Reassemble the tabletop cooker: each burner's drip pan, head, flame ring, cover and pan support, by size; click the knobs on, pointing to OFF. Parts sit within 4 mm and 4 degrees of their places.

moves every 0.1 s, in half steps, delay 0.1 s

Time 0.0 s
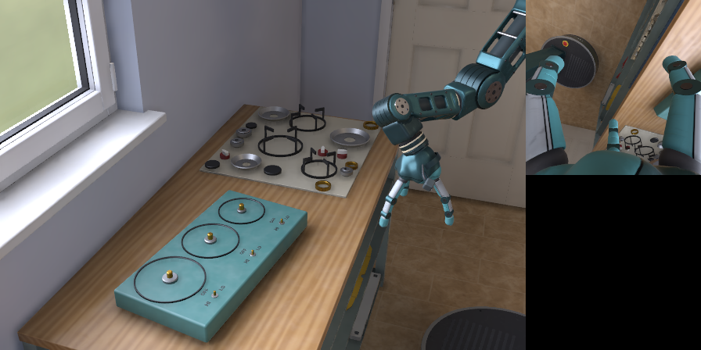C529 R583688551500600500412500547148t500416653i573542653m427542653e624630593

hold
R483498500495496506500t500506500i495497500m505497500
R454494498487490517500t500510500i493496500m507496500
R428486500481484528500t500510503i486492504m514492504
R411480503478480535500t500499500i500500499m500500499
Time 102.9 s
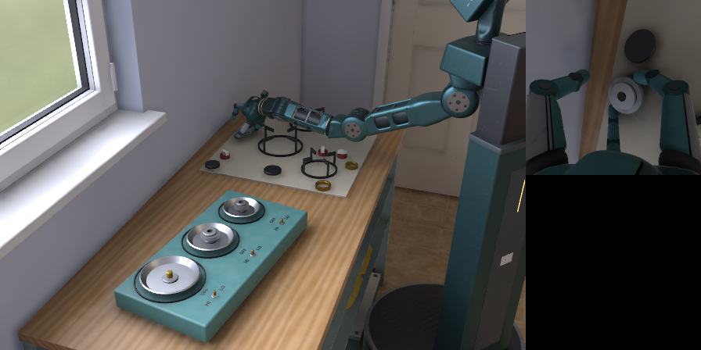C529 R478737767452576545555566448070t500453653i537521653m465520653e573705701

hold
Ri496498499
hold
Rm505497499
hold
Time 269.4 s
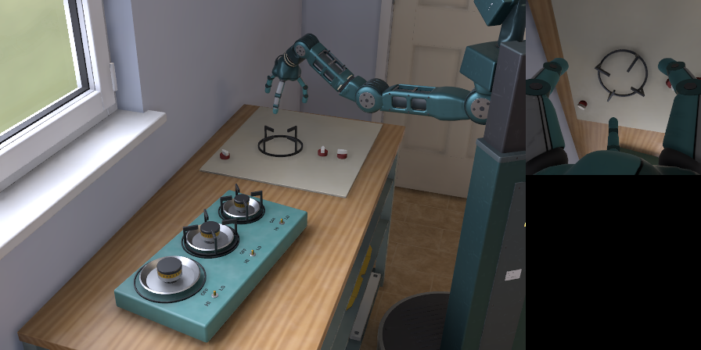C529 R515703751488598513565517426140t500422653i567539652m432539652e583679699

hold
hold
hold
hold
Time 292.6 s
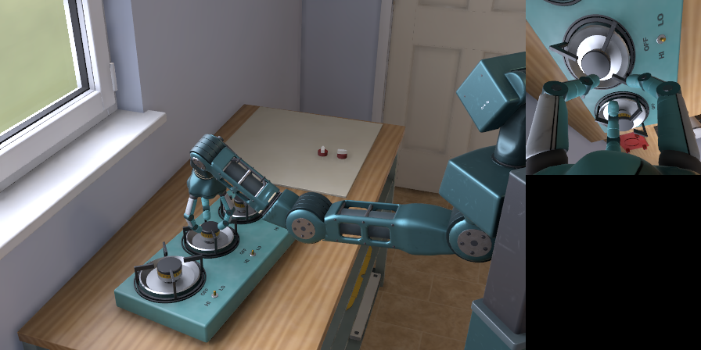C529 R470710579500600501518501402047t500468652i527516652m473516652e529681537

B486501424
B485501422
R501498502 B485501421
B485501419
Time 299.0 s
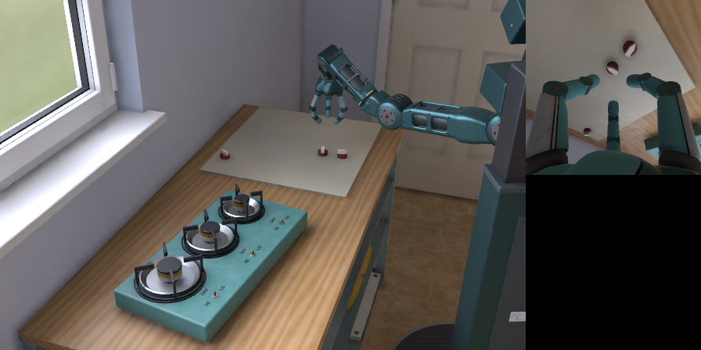C529 R552711728500600500489500401047t500468652i527516652m473516652e595681670

R485576496
R483594497500498500500
R490596497
R496584498
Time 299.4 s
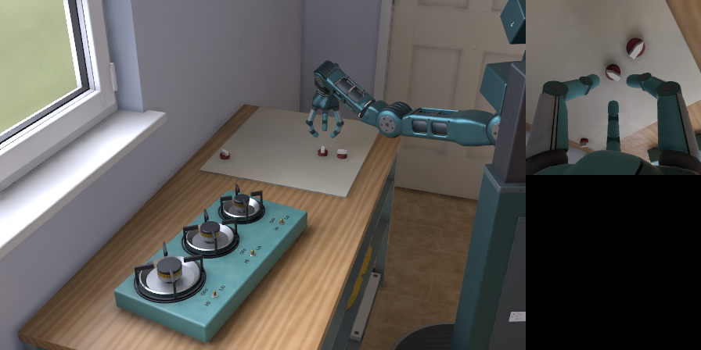C529 R549728727501600500490500400047t500468652i527516652m473516652e595689668

R500562500
R500540500
R500520500
hold
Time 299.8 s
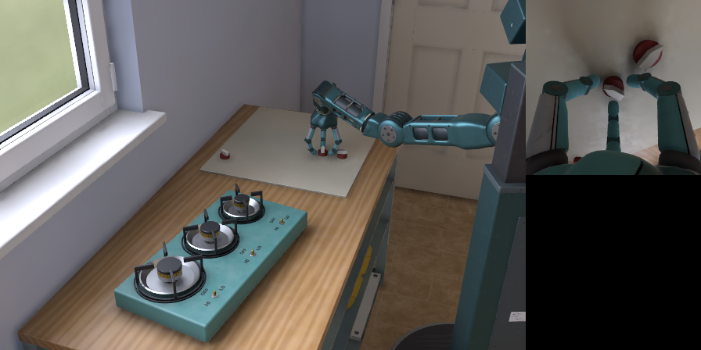C529 R549741727500600500490500400047t500468652i527516652m473516652e596693667

hold
Rt500502500i499499500m501499500
Rt500508500i494496500m506496500
Rt500512500i491495500m509495500
Rt500512500i490494500m510494500
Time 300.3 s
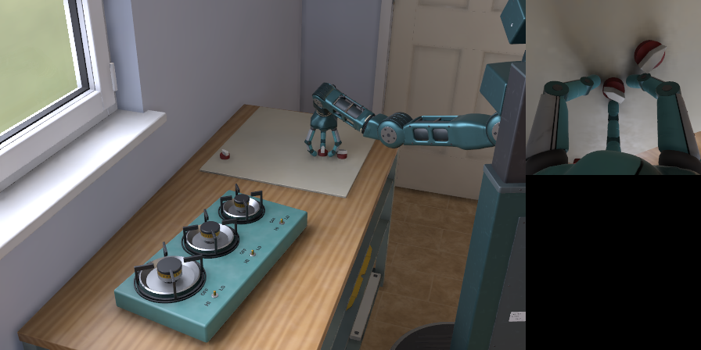C529 R549741727500600500490500400039t500473652i524514652m476514652e596693667

Rt500512500i490494500m510494500
Rt500505497i494497497m506497497
Rt500514492i482489489m518490489
Rt500523485i471483479m529483479
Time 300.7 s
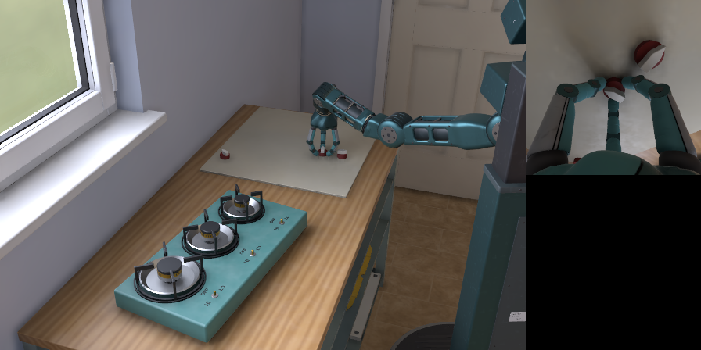C529 R549740727500600500490500400029t500478653i520512653m479512653e596693667

R500496500t500526485i468482477m531482478
R500472500t500524486i469482478
R496448495500498500500
R477454465500488500500t500523487
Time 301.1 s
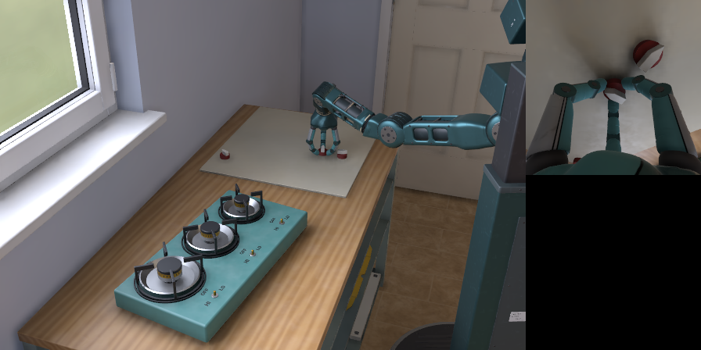C529 R549737727500600500491500400027t500480651i520511652m480511652e596692667

R455474431500478500500
R443482413500474500500
R440482410500474500500
R443484410500474500500
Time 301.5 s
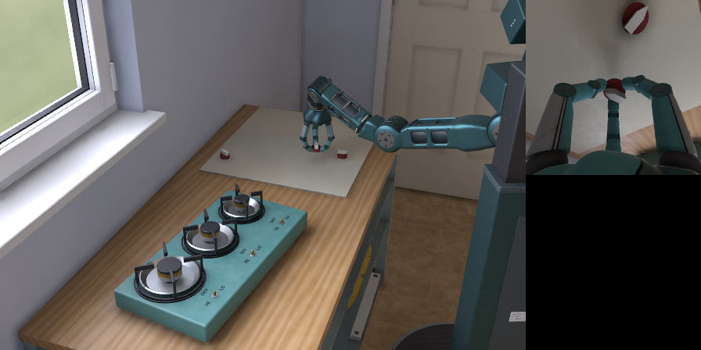C529 R539730712500600500507500400027t500480651i520511652m480511652e590695658

R446482411500472500500
R448480407497472500500
R450480406497472500500
R454480405500472500500
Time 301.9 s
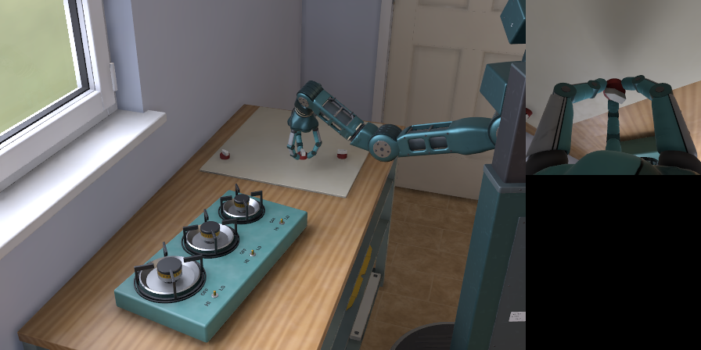C529 R527726692500600500527500404027t500480651i520511652m480511652e585696647

R460482403500472500500
R466482401500472500500
R468482400498472501500
R471482398498472501500
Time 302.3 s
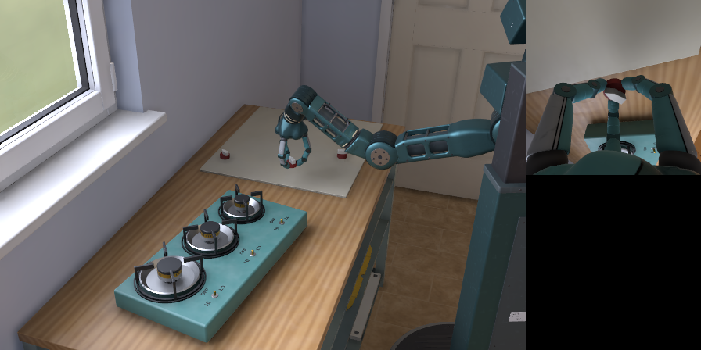C529 R518722670500600500548500412027t500480651i520511652m480511652e581696636

R474482398500472500500
R478480398500472500500
R482480397499472498500t500523488i468483478m531483479
R489480395499472498500i468483478m531483479
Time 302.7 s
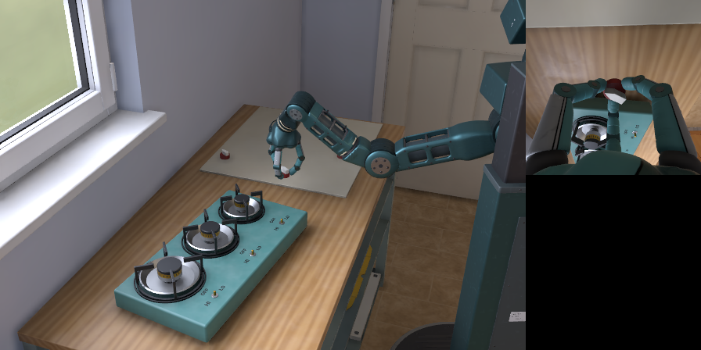C529 R512718647500600500565500424027t500480651i520511652m480511652e578696624

R492480393498472501500i468483478m531483479
R496480395498472501500i468483478m531484479
R499482395500472500500i468483478m531484479
R500482397500472500500i468483478m532484479
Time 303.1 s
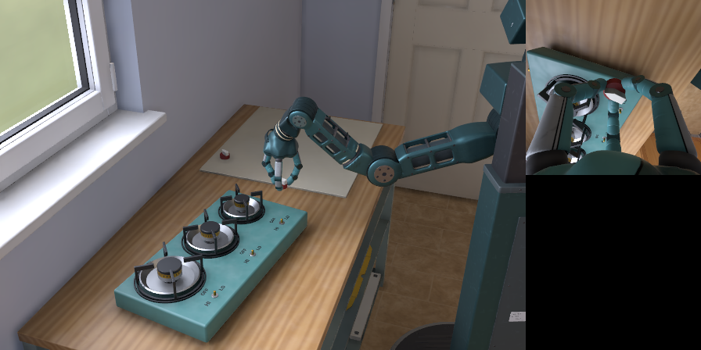C529 R510714624500600500580500440027t500480651i519511652m480511652e577695612

R500482401499474498500i468483478m532484479
R501484423497480500500i468483478m532484479
R501490447498486501500i468483478m532484479
R501496474i468483478m532484479
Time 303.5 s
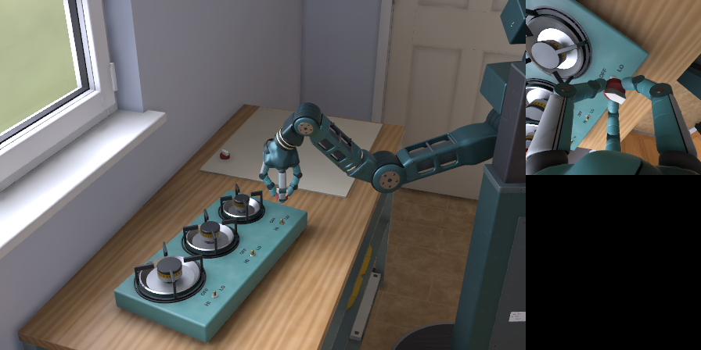C529 R510711605500600500589500455027t500480651i519511652m480511652e577693603

R500498493500498500500i468483478m532484479
Ri468483478m532484479
Ri468483478m532484479
Ri468483478m532484479
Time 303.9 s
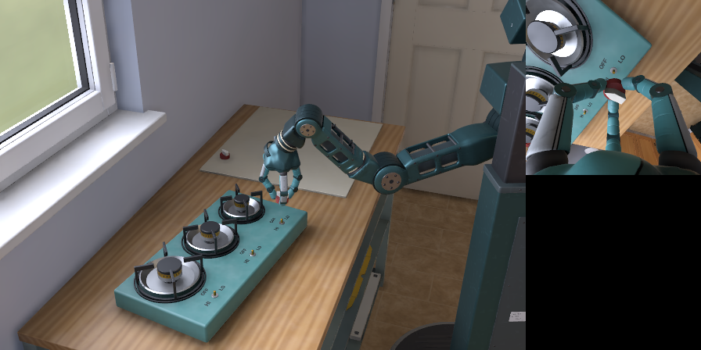C529 R510710603500600500590500457027t500480651i519511652m480511652e577693602

Ri468483478m532484479
Ri468484478m532484479
Ri468484478m532484479
Ri468484477m532484478
Rt500522488i468484477m532484478
R501504502i468484478m532484478
R501520502i468484478m532484478
R500540500i468484478m532484478
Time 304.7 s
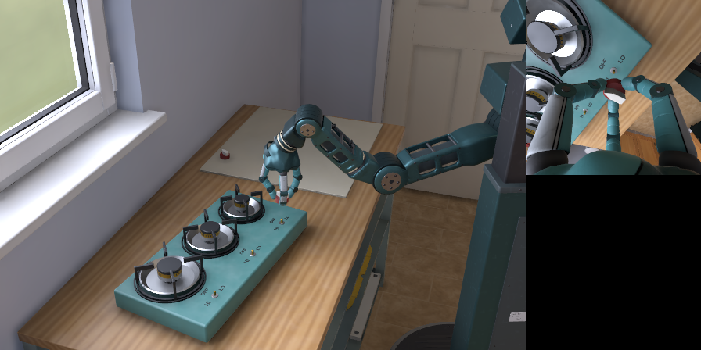C529 R510711603500600500590500457027t500480651i519511652m480511652e578695602

R500556500i468484478m532485478
R500560500i468484478m532485478
R501548502i468484478m532485478
R501530502i468484478m532485479
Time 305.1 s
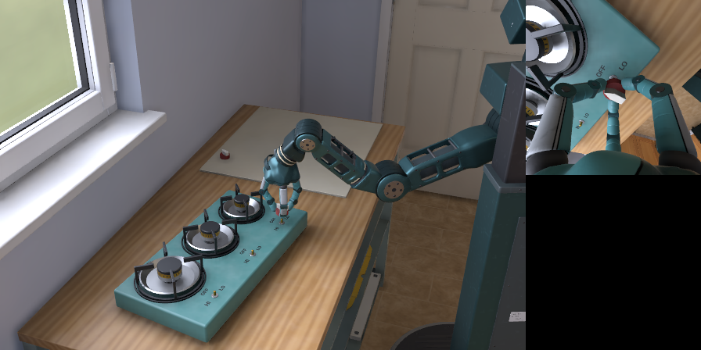C529 R510723603500600500590500457027t500480651i519511652m480511652e581702603

R500514500i468484478m532485479
Ri468484478m532485478
Ri468484478m532485478
Ri468484478m532485478
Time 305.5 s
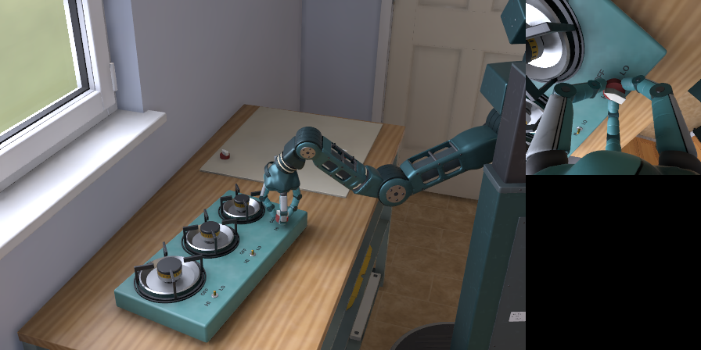C529 R510726603500600500590500457027t500480651i519511652m480511652e581703603

R501500502i468484478m532485479
R501506502i468484478m532485478
R501512502i468484478m532485478
R501516502i468484478m532485478
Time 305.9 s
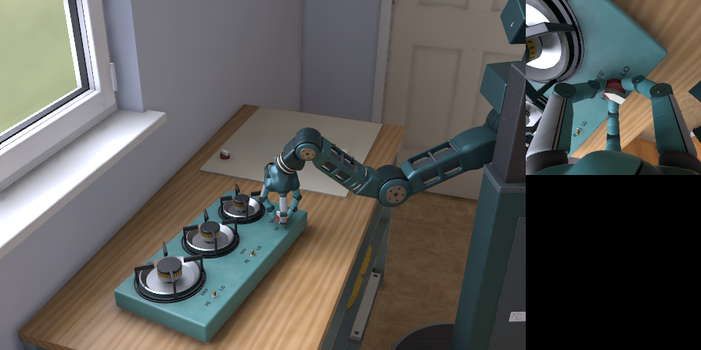C529 R510727603500600500590500457027t500480651i519511652m480511652e582704603

R501518502i468484478m532485478
R501524502i468485478m532485479
R501528502i468485478m532485479
R501528502i468485479m532485480
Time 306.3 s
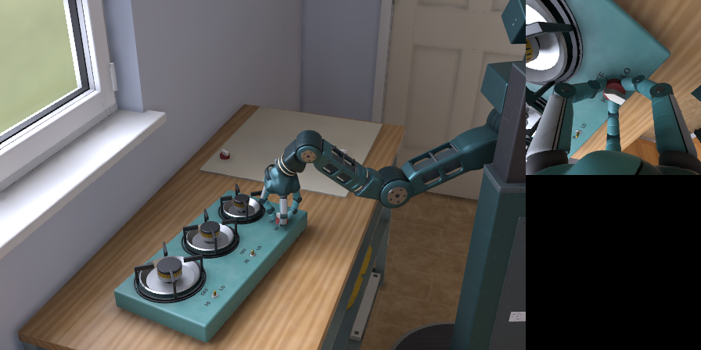C529 R510728603499600500590501457027t500480651i519511651m480511651e582705603

R501524502t500524486i470483480
R501516502
R501508502
R501498502
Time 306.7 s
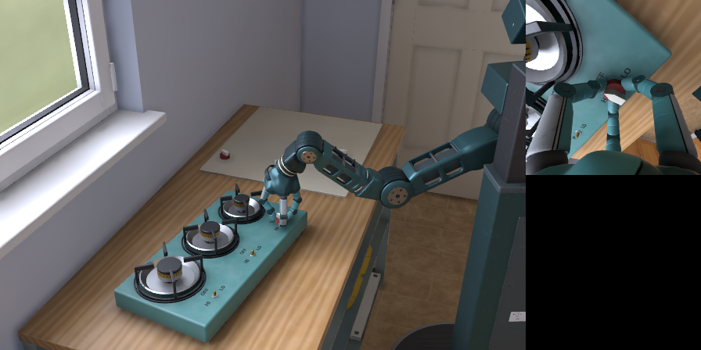C529 R510728603499600500590501457027t500480651i519511651m480511651e582704603

R501492502
R501490502
hold
hold
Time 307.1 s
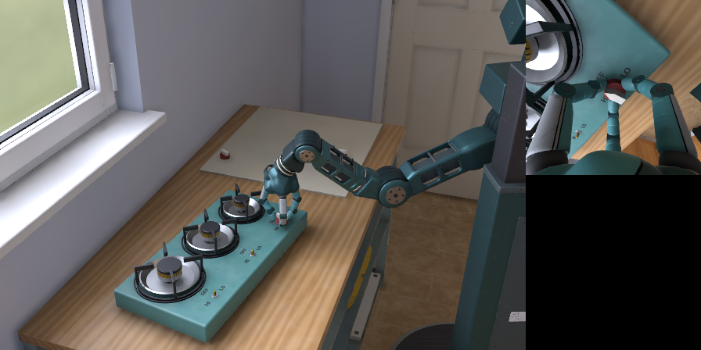C529 R510727603501600500590499457027t500480651i519511651m480511651e582704603

Rt500512495i483490492m517490492
R501490502t500501500i499500500m501500500
Rt500499500i501500500m499500500
R501486502t500499499i501501499m499501499
R501466502t500499499i501501499m499500499
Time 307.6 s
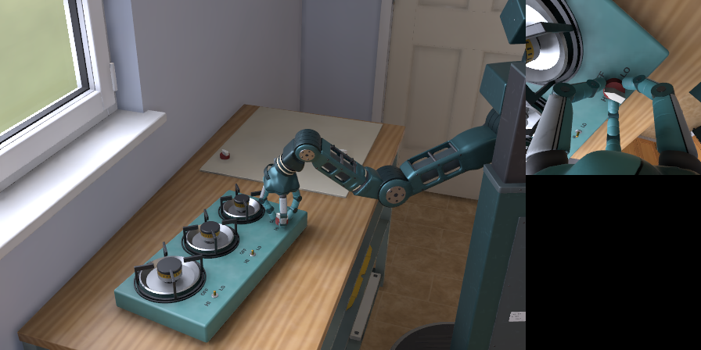C529 R510726603500600500590500457032t500478652i521512652m477513652e581703603

R503450508500504500500t500498499i502501499m499500499
R506462543500514500500t500492500i505503500m495503500
R510482582500524500500t500492501i505503501m495503501
R510494603499528498500t500494501
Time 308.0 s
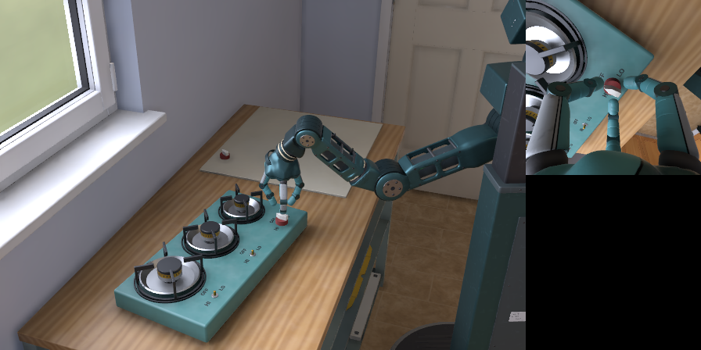C529 R511718612500600500585500448042t500471651i525514651m474515652e579700607

R513496607499530498500t500497501i503502501
R515492607500530500500
R516492604500530500500
R519492605502530499500
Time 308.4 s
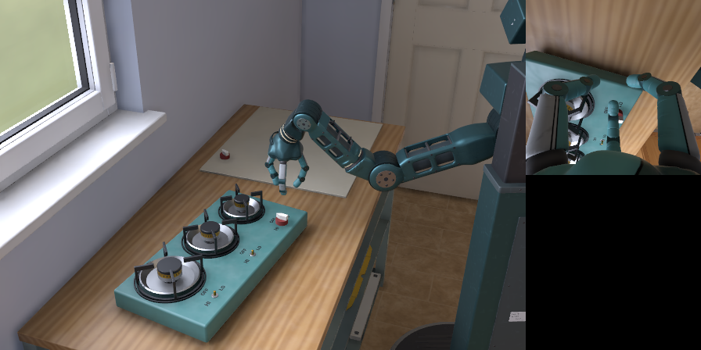C529 R514717636500600499571499430047t500468652i527516652m473516652e579699620

R524494606502530499500
R529494602500530500500
R534492602501532502500
R540492600503532500500
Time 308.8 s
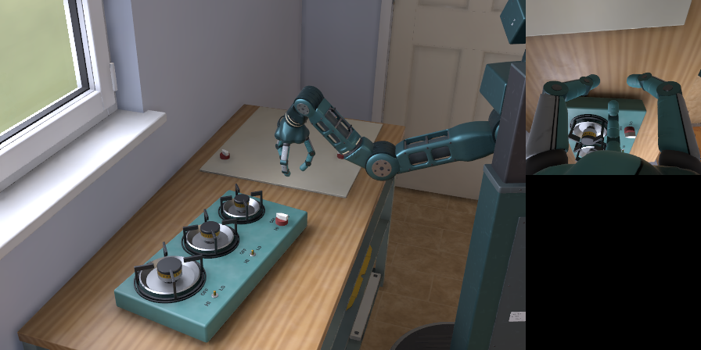C529 R521715659500600499553500415047t500468652i528516652m473516652e581699632

R543492597502530499500
R544492596500530500500
R549492595500530500500
R552492593500530500500
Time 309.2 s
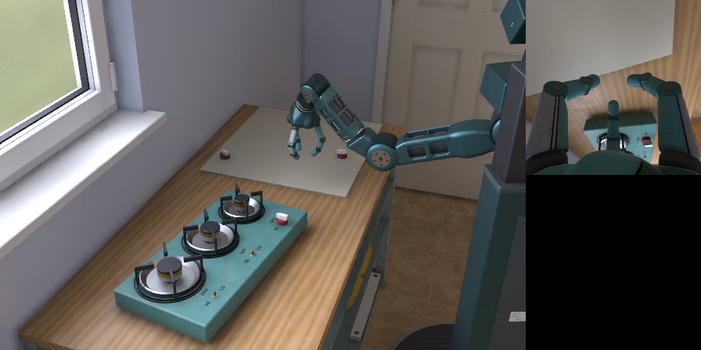C529 R531714680500600499531500405047t500468652i528516652m473516652e584698644

R557492590502532499500
R562494586502532499500
R565494584500530500500
R568492581500530500500
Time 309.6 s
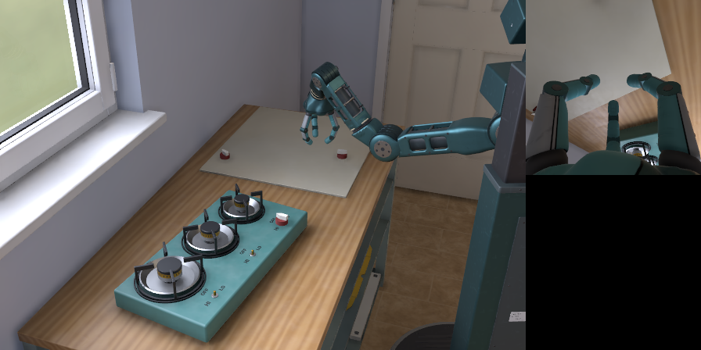C529 R545712700500600499508500400047t500468652i528516652m473516652e590697656

R570492580502532499500
R572494579502530499500
R567494573500528500500
R554494558500524500500
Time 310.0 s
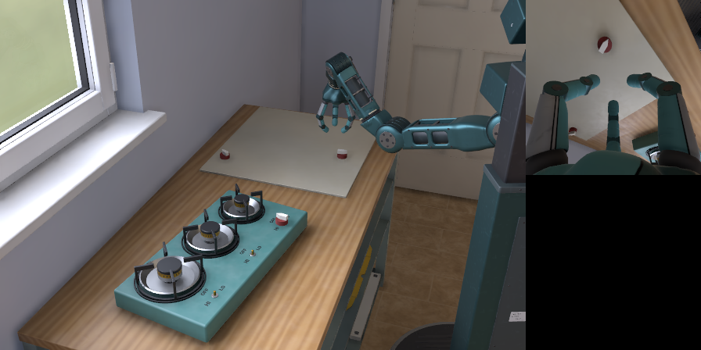C529 R560711717499600500485500401047t500468652i528516652m473516652e597695666

R536496540500516500500
R520498520
hold
hold
